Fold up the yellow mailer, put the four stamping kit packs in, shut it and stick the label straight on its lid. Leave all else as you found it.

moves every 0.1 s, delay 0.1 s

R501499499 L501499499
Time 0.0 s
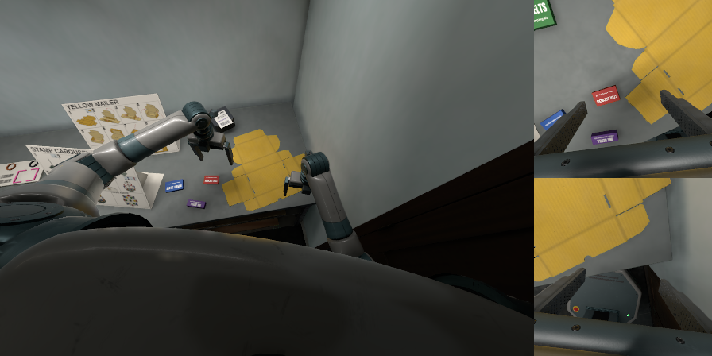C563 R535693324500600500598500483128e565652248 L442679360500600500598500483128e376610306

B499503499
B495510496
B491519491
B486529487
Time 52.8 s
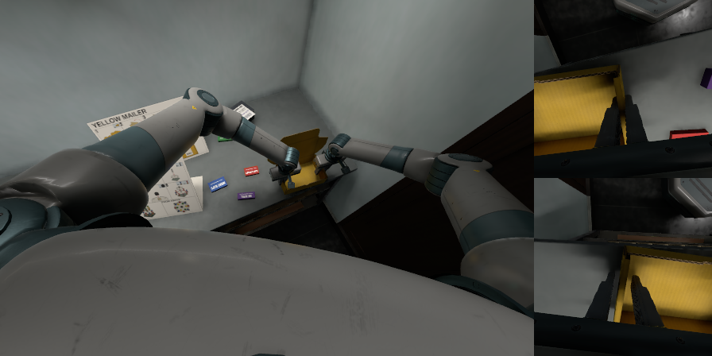C564 R565712365496599512405500469028e614601301 L516713350497599510405500468008e452592344

R500461496508499503500
R500474497505499502500
hold
L499500499
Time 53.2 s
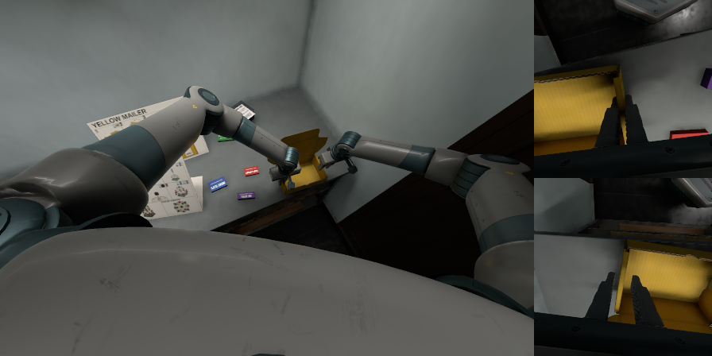C564 R566699364493598521405500468028e624595296 L516713350497599510405500468008e452591345

hold
hold
R490497492511493504472
R479494485522486509500
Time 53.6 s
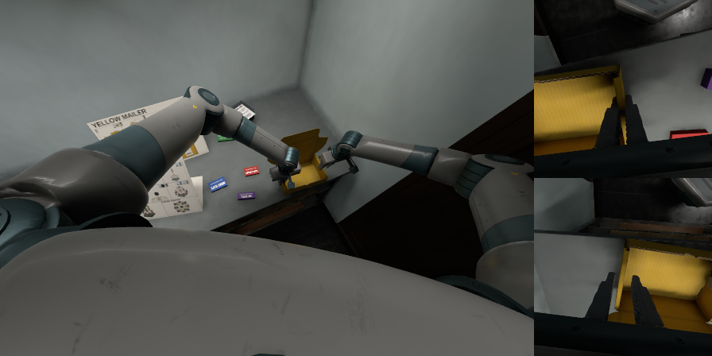C564 R566698364492597521406500467028e625594296 L516713350497599510405500468008e453591345

R466492474530483514500
R457491468532484517500
R451492464531487518500
R449494463529490517500
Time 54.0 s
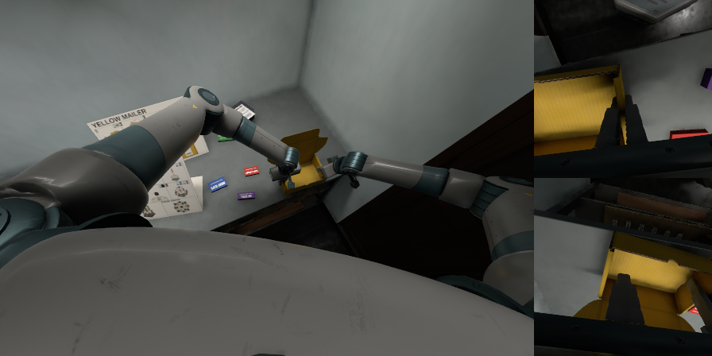C564 R557697358476587544412499453000e633600281 L516713350497599510405500468008e452591345

R446495464525492515500
R442496466522494513500
R436497472516496510500
R432499478
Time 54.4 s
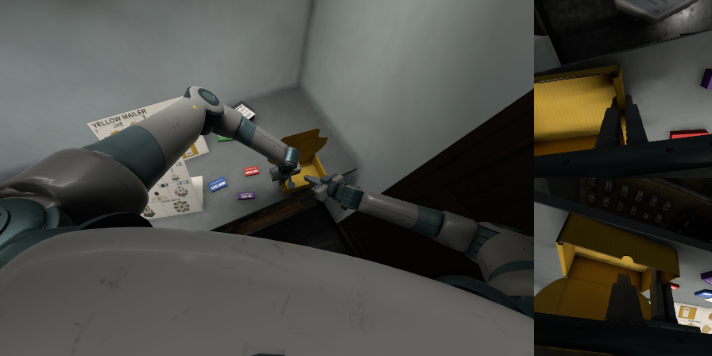C563 R540695347457565563417499444000e632617259 L516713350497599510405500468008e452592345

R441500487
R459503493
R479508497
R491512498
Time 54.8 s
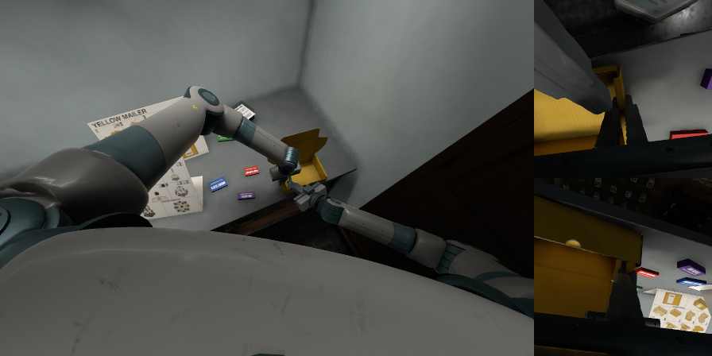C563 R522695342453557567418500442000e621629253 L516713350497599510405500468008e453592345

R497512499
hold
hold
hold
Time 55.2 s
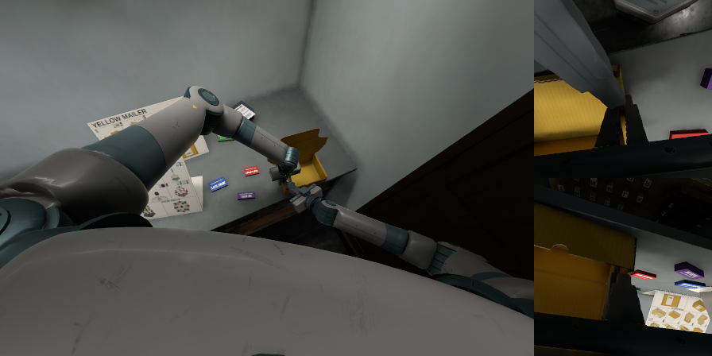C563 R519698342453557567418500442000e618632252 L516713350497599510405500468008e453592345

R499503498 L500500499500500500507
R499506499 L500503499
R499510499 L499505499
R499515499 L499508499
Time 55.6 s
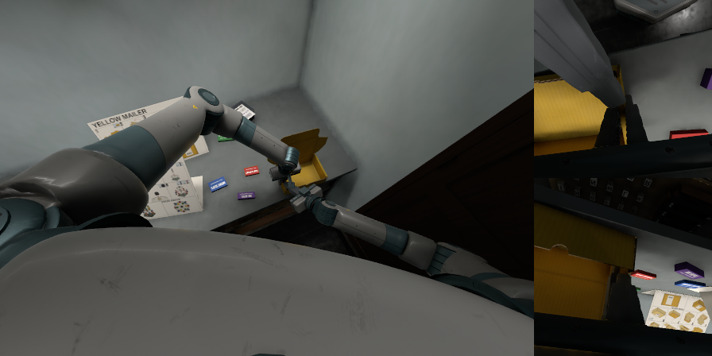C563 R519699342452557567418500442000e618632252 L516713350497599510405500468009e453592345

R500518498 L499511499500500500507
R500518498 L500513499
R500517497 L499514499500499501507
L499514499
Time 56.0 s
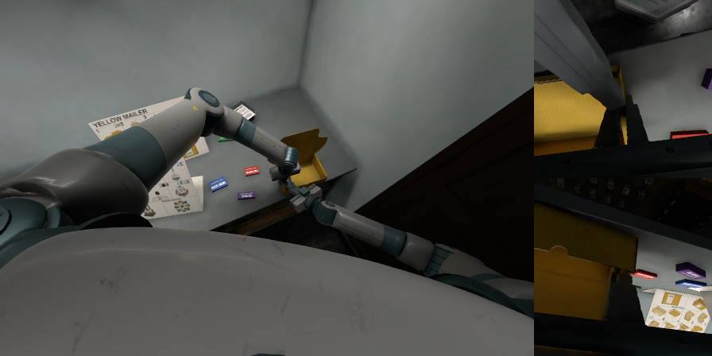C563 R520700344452555569418500442000e617633253 L516714352497599510405500468009e453593346

hold
hold
L499513499499500500500
hold
hold
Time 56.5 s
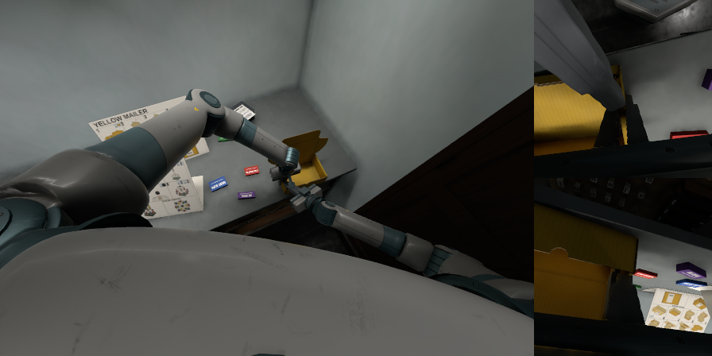C563 R520700344452554569418500442000e617633253 L516714352496599511405500467009e454593346

hold
R500502495496500498540 L499506499499500500490
R504490493496500498540 L499501498
R520485490496499498540 L500500498
R530482485496499499521 L500500499
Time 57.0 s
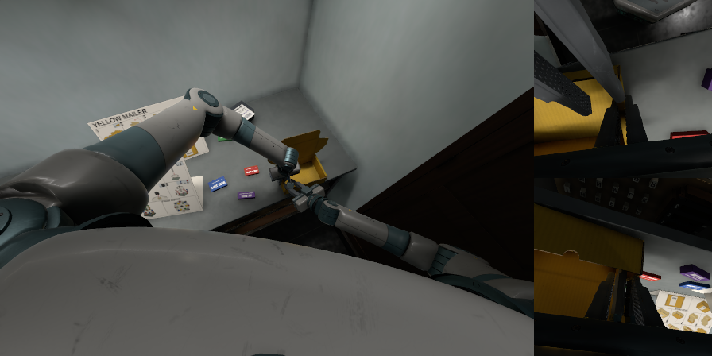C563 R523698343454556568418501443040e619632252 L515714351497599511405501469009e452593345

R556483500490507494500 L493499502499503500500
R567484511481515490500e535455532 L484499506500508500500
R568482525473521487500e523453555 L477499510500511500500e480497503
R563481530467526486500e511456565 L475499513500512500500e474501502
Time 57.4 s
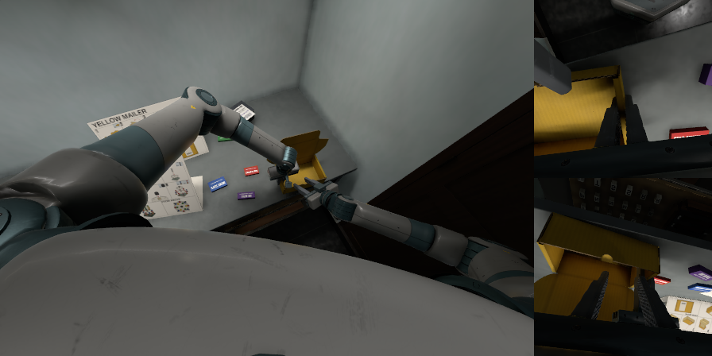C563 R538693343463567564413499451050e629622254 L513714352497599510404500472008e451592345

R549477528466532491500 L475499514500513500500e474501501
R534473523466538498500 L475499513500513500500
R522470519468543503500 L476499512500513500500
R515469517469545505500 L477499512500513500500
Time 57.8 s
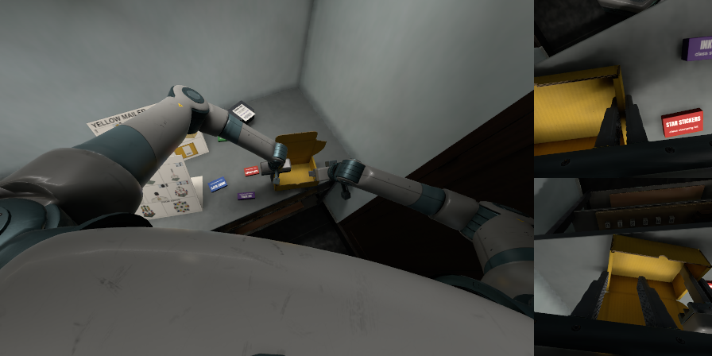C564 R555686351488590543401494486050e632610272 L505714355499599510401500487008e443591345

R511468517470546506500 L477500512500513500500
R509468517470547506500 L479500512500512500500e483498501
R507468517470547506500 L484500509500508500500e487501500
R504469515472547508500
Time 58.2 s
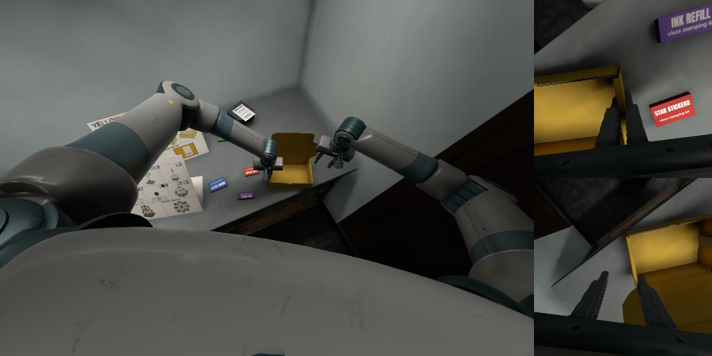C564 R559677358497599514409491541050e623606287 L498714360500599510400500501008e436589346

R500471515477547511500
R498474515483549515500
R496476517488550517500
R495479520490550518500
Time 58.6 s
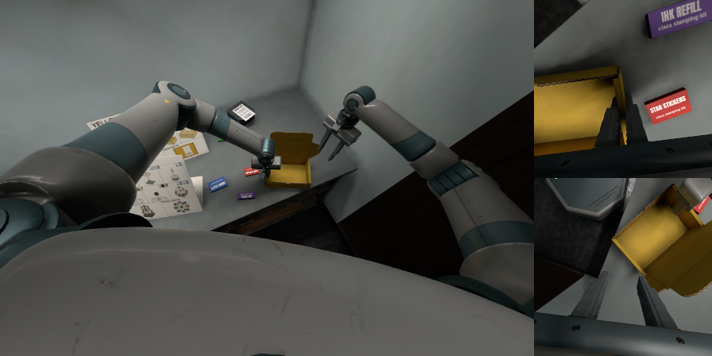C564 R559667363484598492444498583050e617604296 L497714360501599510400500503008e434589346

R493482530491545517500
R489487539492538515500
R476493539495528512500 L499500499
R462498532497518508500 L499500499500501500500
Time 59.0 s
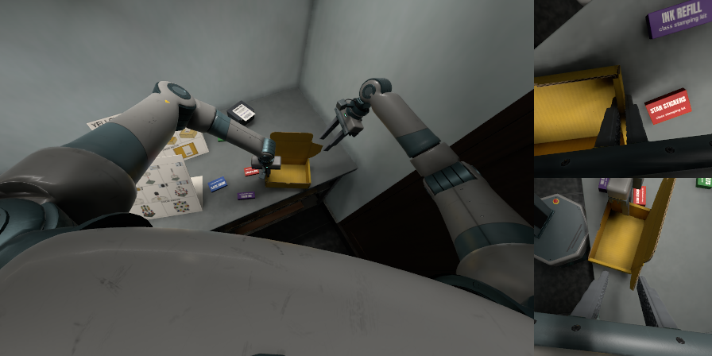C564 R557662373462593495491502600050e614605297 L497714361500599510400500503008e434589346

R448503520499510504500
R442504510
R455504503
R474502500
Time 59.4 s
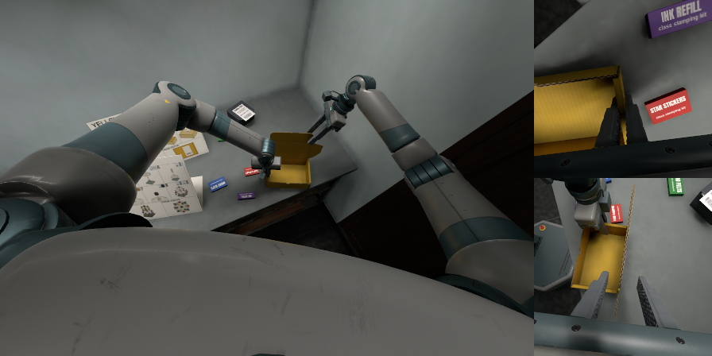C564 R541662380457590498503504600050e604607302 L497714360500599511400500504008e434589346

hold
hold
hold
hold
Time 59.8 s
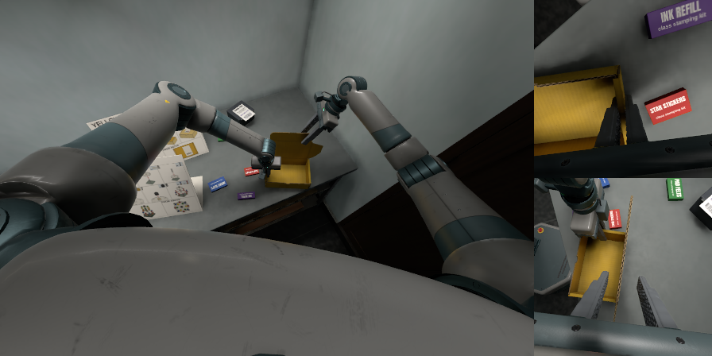C564 R537663380457590498504503600050e601608303 L497714360500599511400500504008e434589346

hold
R500499499500500500460
R500499498500500500460
R500499498500500500465
hold
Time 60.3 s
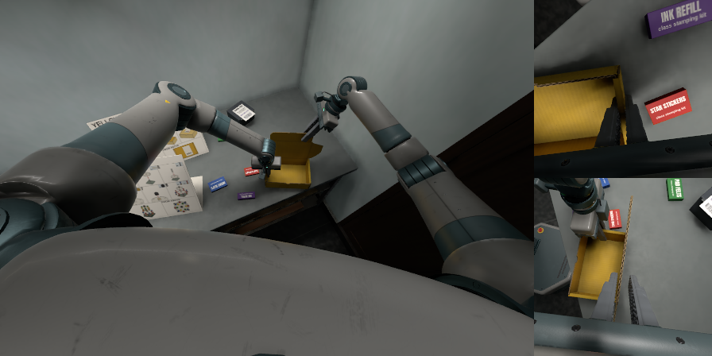C564 R537663380457590498503503600010e601608303 L497714360500599511400500504008e434589346

hold
hold
R500500502506499500500
R500502506518499499500
R500503511529500499500
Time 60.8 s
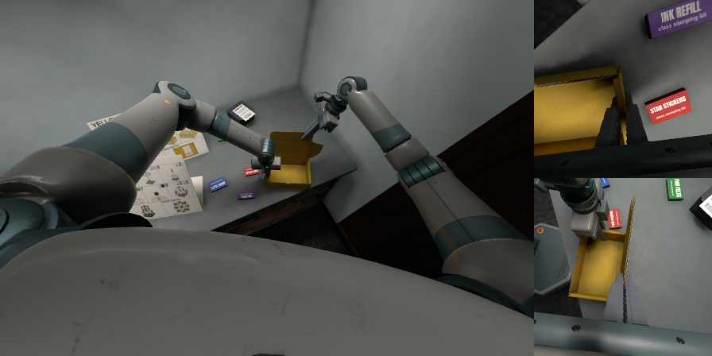C564 R537663380457590499504502600002e601609303 L497714360500599511400500504008e434589346

R500505512536500498500
R501507513538500498500
R500508514539500498500
R500510515539500498500
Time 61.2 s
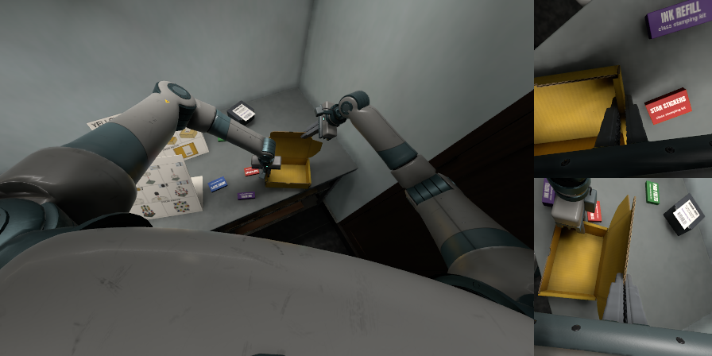C564 R537664384458586530504468595002e609616291 L497714361500600510400500504008e434589346

R500511515539500498500
R500512515538500498500
R499513515538500498500
R499512512531500498500
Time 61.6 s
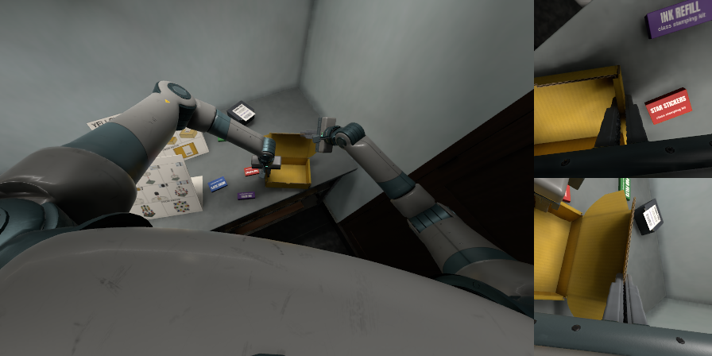C564 R537667390459565564503431572002e611627275 L497714361500600509400500504008e434589347

R499507507520500499500
R499500497504500499500
R499493484489500500500
R499488473480500500500e515485511
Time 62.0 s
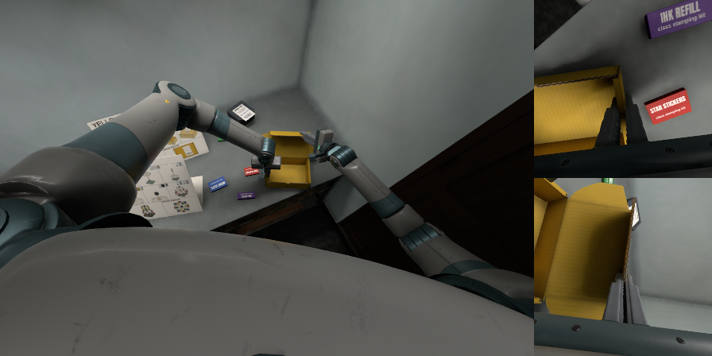C564 R537669392460546579502414551002e607634265 L497714361500600510400500504008e434589347

R499485466475501500500
R499488469478501500500
R499493479
hold
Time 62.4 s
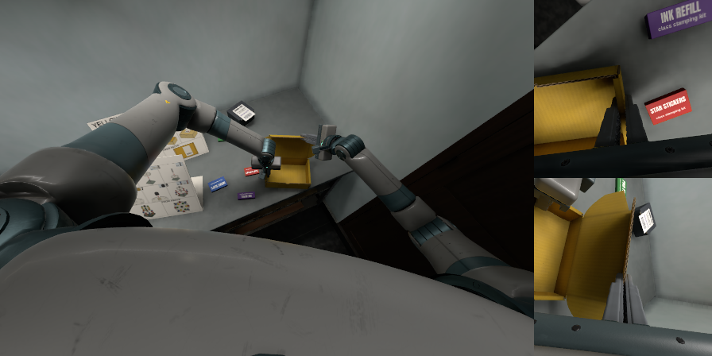C563 R537665384459564566503429570002e612629269 L497714361500599511400500504008e434590346

R499499494498499500500
hold
hold
hold
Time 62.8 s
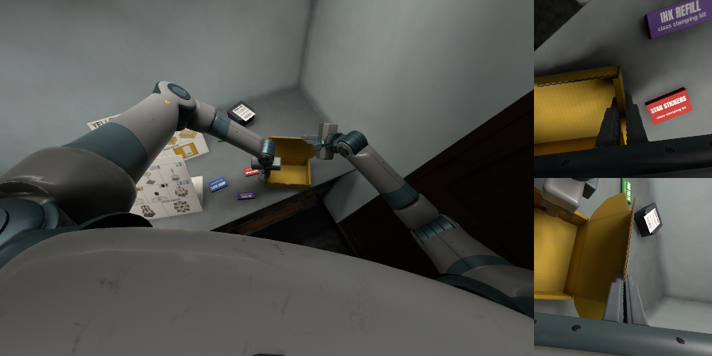C564 R537665381460567563504433574002e613628270 L497714360501599511400500505008e434589346

R498500498500499500540 L499500501499498501527
R498500498500499500540
R498499498500499500531
hold
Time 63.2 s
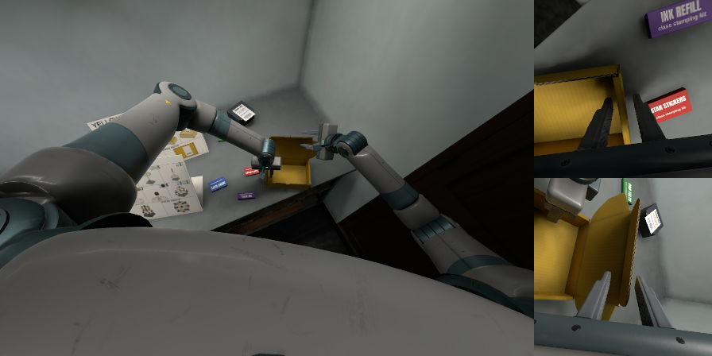C564 R537665381460567562503433574045e613628269 L497714361500599511400500504035e435590346

R500497497 L499495498
R505488490 L499475496503500499500
R510478480 L499452494507500499500
R514470473 L500434491510500499500
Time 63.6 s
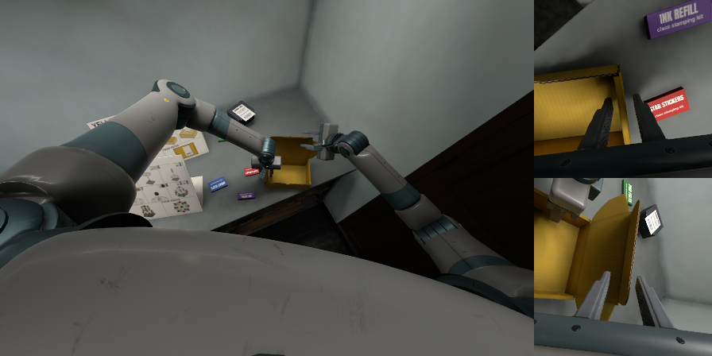C564 R538663379459567562503433574045e614628269 L497711360500599512400500504035e434588346

R514469471 L500430490510500500500
R511477478 L500448493507500500500
L499471496
hold
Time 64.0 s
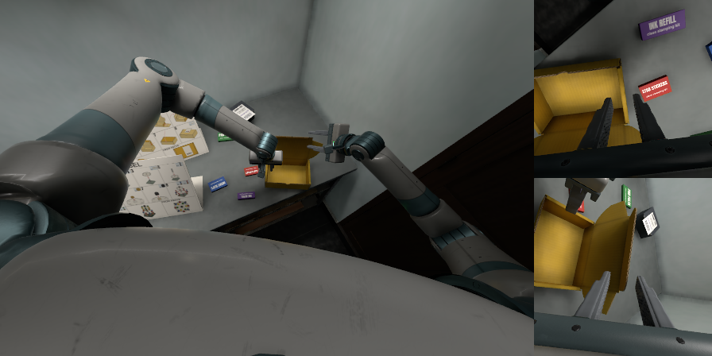C563 R542654372460567562503433574045e621625265 L497691358501598522400500504035e428577351

hold
hold
hold
R499498498
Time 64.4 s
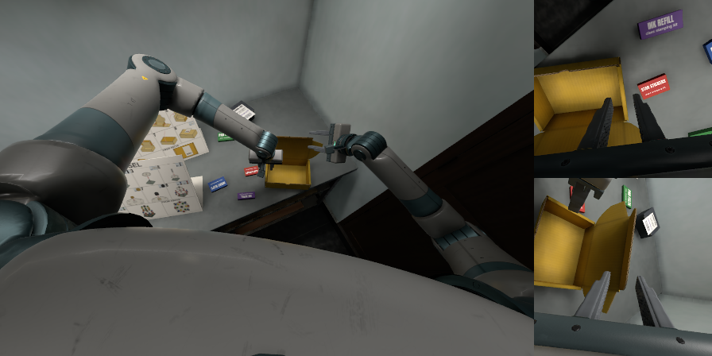C564 R543654371459567562503433574045e622624264 L497690358501597522400500504035e427575350

hold
L500499498
hold
hold
R491476492496508502540 L476503504501499500540
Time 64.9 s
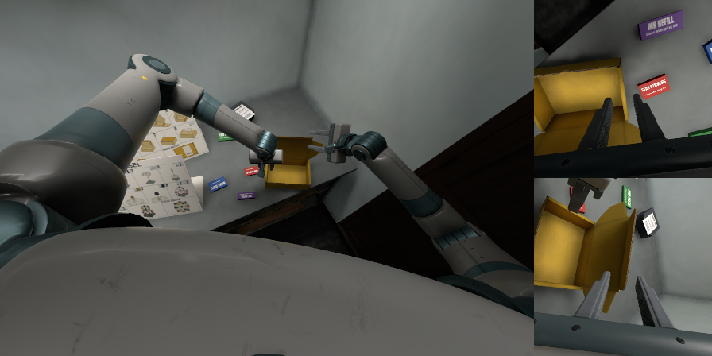C564 R542654371459567562503433574045e622624264 L497690358500597522400500504035e427575351

R482455484491516504540 L452507511502498500540
R472442478488522506536 L434509520503497500540e449495492
R464447477486525506500 L432509528503497500540e445500487
R456465479485527507500 L438507539503498500540e450501486
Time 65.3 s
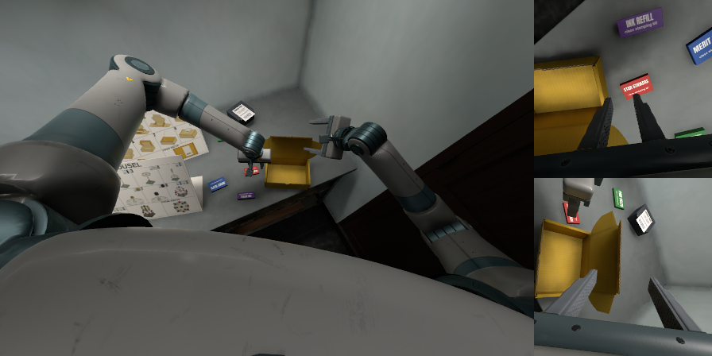C564 R537641366466571562519441578089e617626269 L483692362500597524400500501037e417575349

R449484482484529507500 L446505548503498500540
R440507485483530508500 L454502557504498500533
R435522488483530508500 L459500563504497500500
R432533490483530508500 L462498567504497500500
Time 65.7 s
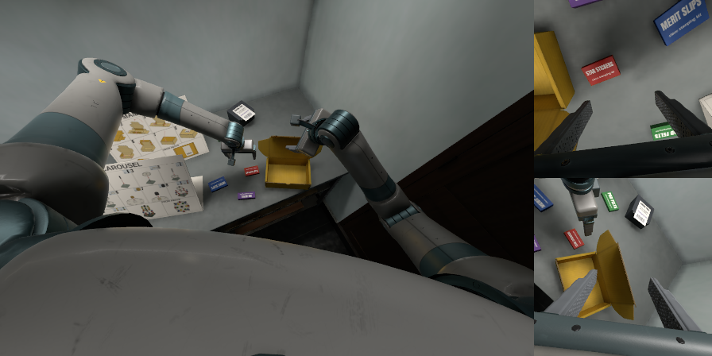C564 R521637361479580557548458577089e595632281 L466694378499596527400500499109e404574345

R432539492484529508500 L462498568504497500500
R434544494484528508500 L461498568505496500500
R439549496485528507500 L458498567506495501500
R448555500486526507500 L456498566508494501500
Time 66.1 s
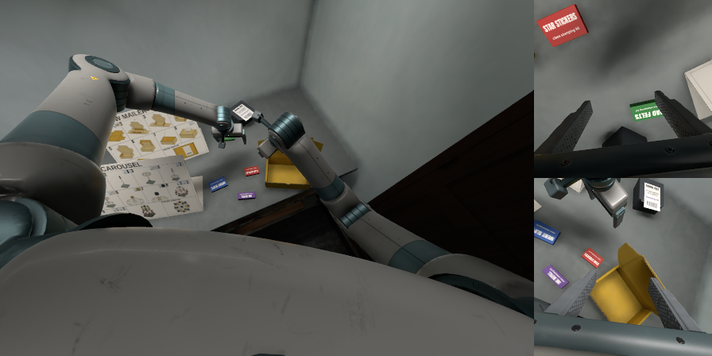C564 R499650359488588546575477562089e565638284 L453694400498595531400500495109e402572345

R456560503487524507500e449500493 L457499561508494501500
R467567507488522506500e467496499 L469499543
R475571510489520506500e482492508 L483499523504498500500
R481576511490519506500e492488516
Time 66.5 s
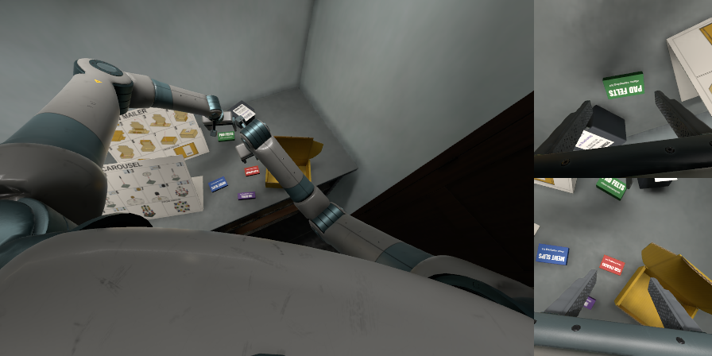C564 R484671361494594534590491542089e546638281 L440694418496593537401500489109e403574344

R485573512491518506500e495486521 L500498501
R492553508493513505500e497488517
R497529505e499493511
R500509501499503502500
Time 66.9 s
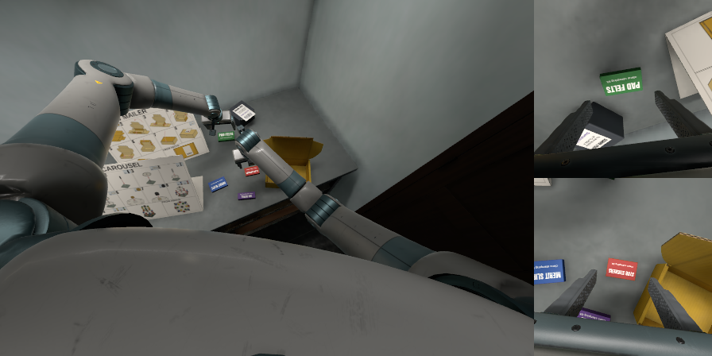C564 R479693364495597525597499525089e543635286 L439694420496592539401500489109e402574344

hold
hold
hold
hold
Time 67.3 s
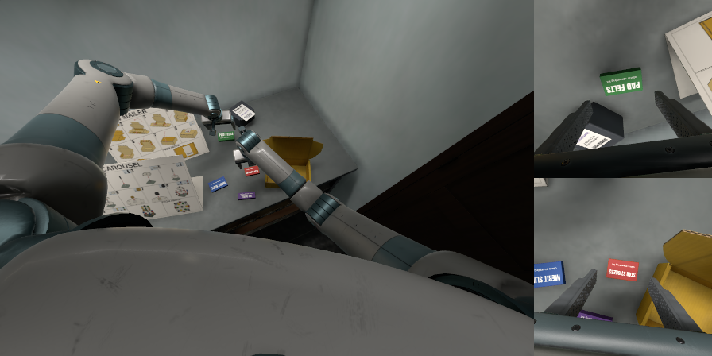C564 R479694364494597525597500523089e543634287 L439694420496592539401500489109e402574344

hold
R503499500 L502499499
hold
hold
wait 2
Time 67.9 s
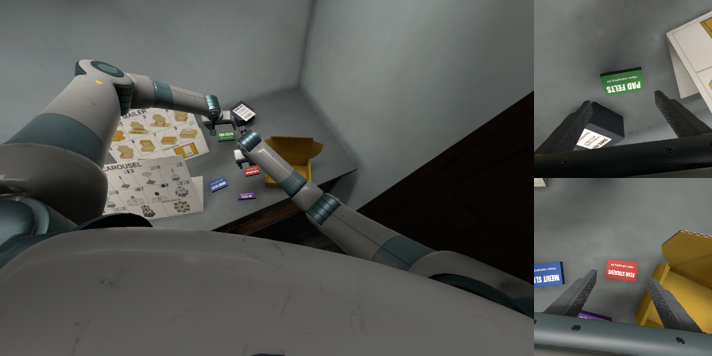C564 R479694364494597525597500523089e543634286 L440694420496592539401500489109e403575344

R500514502 L500513502500499500500
R499530505 L500527507
R498544508e493492510 L500540510500498501500
R498547508e493489513 L500543511
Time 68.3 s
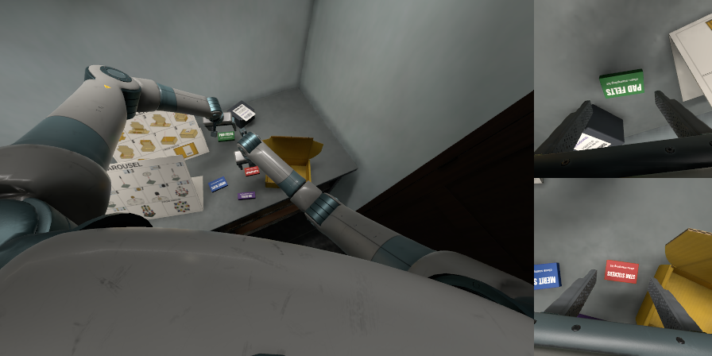C564 R479700366494597525597500523089e542634287 L440699421496592538401500488109e405578344

R499543506e495488515 L500542508
R501537502e495490512 L500537503501499500500
R501523500e497493509 L500524500
L500512498
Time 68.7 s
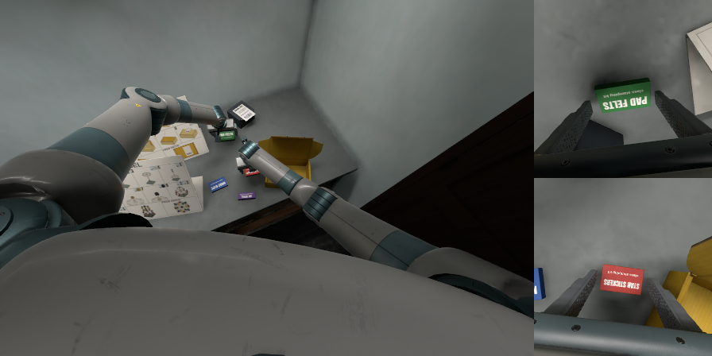C564 R478714368494597525597500523089e540631290 L439714424495592538401500487109e416590342

hold
hold
hold
R501499499
hold
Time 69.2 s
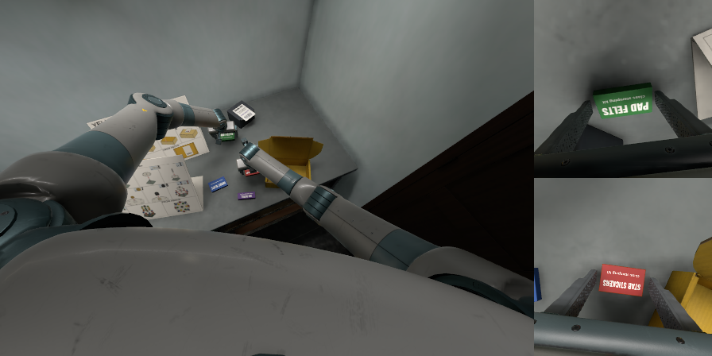C564 R478716368494597525597500523089e540631291 L439716424495592539401500487109e418594341

L500497497
L500496497
hold
hold
hold
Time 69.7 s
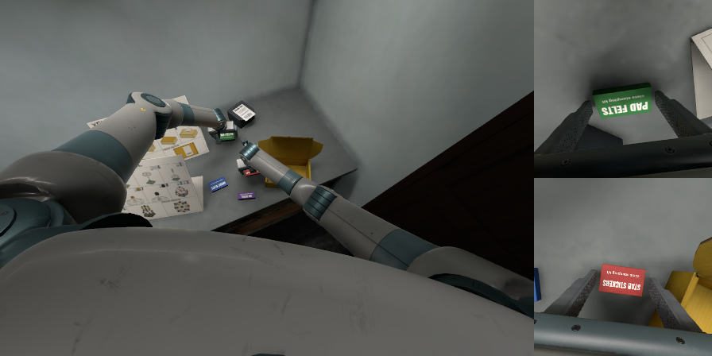C564 R478716368494597525597500523089e541631291 L439715424495592539401500486109e418593342

R501499499500500500497 L501498498500500500497
hold
R501499499500500500497 L501498498500500500497
hold
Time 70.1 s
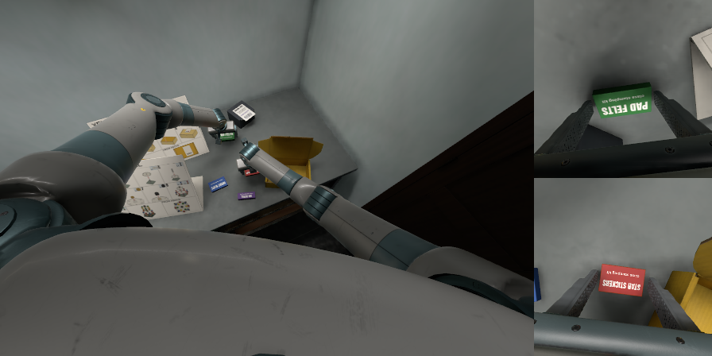C564 R478716368494597525597500523084e540631291 L439715424495592539401500487103e418593342

R501499499500500500497 L501498498500500500497
hold
R501498499500500500497 L501498498500500500497
hold
